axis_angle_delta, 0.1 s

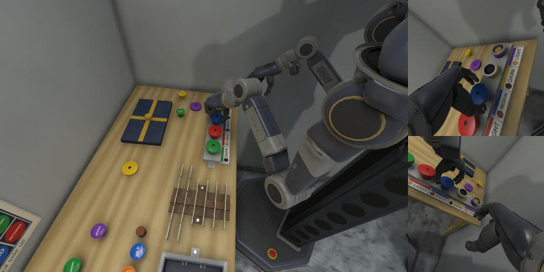R 360 -150 109, 2 1 -100, 94 35 2, 64, tips 15 7 124, 24 86 126, 6 86 126, -10 40 66, -21 39 60. L 436 42 58, 2 0 -100, -98 18 -2, 60, tips 15 -9 124, 24 -84 126, 6 -84 126, -10 -40 64, -21 -39 57. Base. Camera 162 528 595, 36 -53 -77, -80 -60 4

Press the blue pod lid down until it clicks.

right position: 0.0 0.0 0.0; gripper: 6.4; thumb: 0.0 0.0 0.0; index: 0.0 0.0 0.0; middle: 0.0 0.0 0.0; ring: 0.0 0.0 0.0; little: 0.0 0.0 0.0
left position: 0.0 0.0 0.0; gripper: 6.0; thumb: 0.0 -0.1 0.0; index: 0.0 0.0 0.0; middle: 0.0 -0.1 0.0; ring: 0.0 0.0 0.2; little: 0.0 0.0 0.2
base: 0.0 0.0 0.0
